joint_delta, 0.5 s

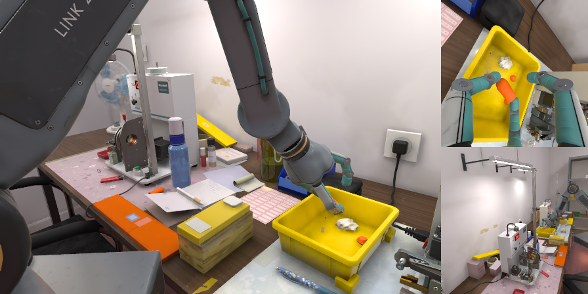R joints -43 36 122 50 -25 46, 516 340 116, 61 23 -76, 63 -72 30, 53, tips 0 -36 146, 28 16 145, -31 18 146. Torso joints 439. Camera 292 -183 406, -1 95 -32, 100 0 -5

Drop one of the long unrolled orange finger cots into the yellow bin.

R500623409691423465485t500503499i500500500m502498499
